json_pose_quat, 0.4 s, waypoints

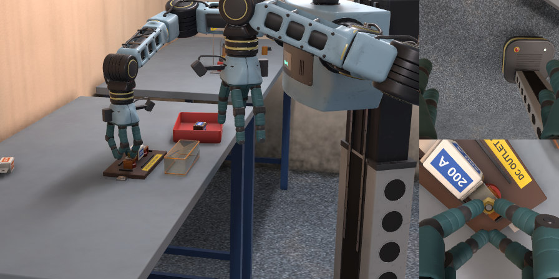R 520 -140 902, 0 0 -100, -39 92 0, 8, tips 18 -12 130, 19 12 131, -19 5 128, -19 -6 128. L 362 360 1105, 0 0 -100, 0 -100 0, 112, tips 19 66 131, 19 -66 131, -19 -66 131, -19 66 131. Base. Camera 713 1545 1466, -23 -93 -30, -97 24 0
{"right": {"position": [0.520, -0.140, 0.902], "rotation": [0.002, 0.198, -0.980, -0.002], "gripper": 0.008, "thumb": [0.018, -0.012, 0.130], "index": [0.019, 0.012, 0.131], "middle": [-0.019, 0.005, 0.128], "ring": [-0.019, -0.006, 0.128]}, "left": {"position": [0.362, 0.360, 1.105], "rotation": [0.000, -1.000, 0.000, 0.001], "gripper": 0.112, "thumb": [0.019, 0.066, 0.131], "index": [0.019, -0.066, 0.131], "middle": [-0.019, -0.066, 0.131], "ring": [-0.019, 0.066, 0.131]}, "base": [0.000, 0.000, 0.000]}

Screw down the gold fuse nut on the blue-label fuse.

{"right": {"position": [0.523, -0.147, 0.902], "rotation": [0.002, 0.011, -1.000, -0.001], "gripper": 0.000, "thumb": [0.019, -0.003, 0.127], "index": [0.019, -0.004, 0.124], "middle": [-0.019, -0.003, 0.125], "ring": [-0.019, 0.003, 0.124]}, "left": {"rotation": [0.001, -1.000, 0.000, 0.000]}}
